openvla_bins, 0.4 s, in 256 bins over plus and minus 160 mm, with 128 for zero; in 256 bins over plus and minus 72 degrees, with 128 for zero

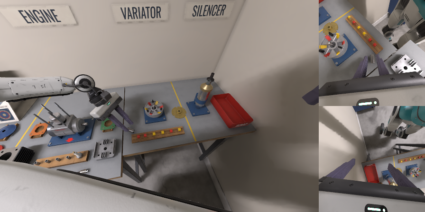R 400 -8 220, 0 65 76, -98 -15 13, 128. L -156 99 528, 46 70 54, -37 71 -60, 32. Base. Head 11 49. Camera 1335, 0 -65 -76

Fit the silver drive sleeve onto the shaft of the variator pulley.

128 128 128 128 128 128 255 128 139 139 128 128 128 63 128 128 128 128 128
